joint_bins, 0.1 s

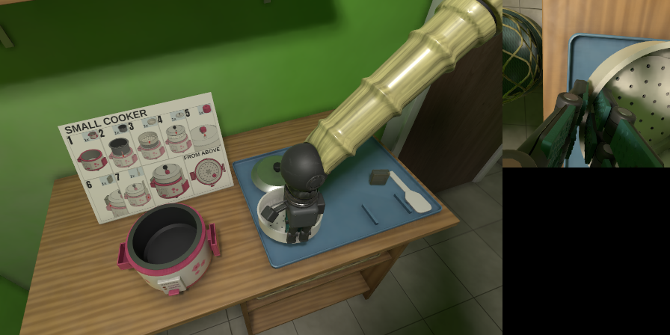R joints 136 26 44 131 114 50 15, 521 -59 930, 0 0 -100, 90 -44 0, 9. Torso joints 582. Base. Camera 268 184 1531, 61 -32 -73, -52 -85 -6

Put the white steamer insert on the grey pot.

128 126 136 123 135 134 118 1 128 128 128 128
